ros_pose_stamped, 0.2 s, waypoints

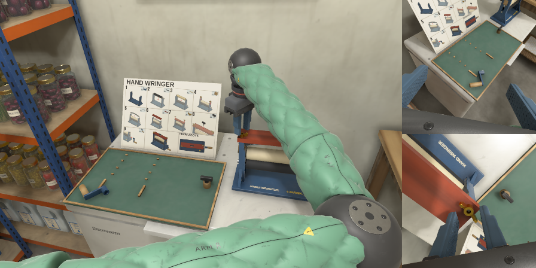R 634 -742 237, 0 1 -100, -57 82 1, 30. L 693 -11 383, 18 -79 -59, -98 -19 -4, 110. Base. Camera -77 -567 735, 82 -5 -58, -10 -99 -6
right_pose: {position: {x: 0.6339, y: -0.7420, z: 0.2369}, orientation: {x: 0.301, y: -0.953, z: -0.004, w: 0.000}}
right_gripper: {position: 0.0304}
left_pose: {position: {x: 0.6931, y: -0.0113, z: 0.3825}, orientation: {x: 0.683, y: -0.575, z: 0.360, w: 0.272}}
left_gripper: {position: 0.1100}
base: {forward: 0.0000, left: 0.0000, turn_left: 0.000}

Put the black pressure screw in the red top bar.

right_pose: {position: {x: 0.6332, y: -0.7209, z: 0.2549}, orientation: {x: 0.347, y: -0.938, z: -0.001, w: 0.002}}
left_pose: {position: {x: 0.6931, y: -0.0112, z: 0.3824}, orientation: {x: 0.683, y: -0.575, z: 0.360, w: 0.272}}
base: {forward: 0.0000, left: -0.0001, turn_left: 0.000}
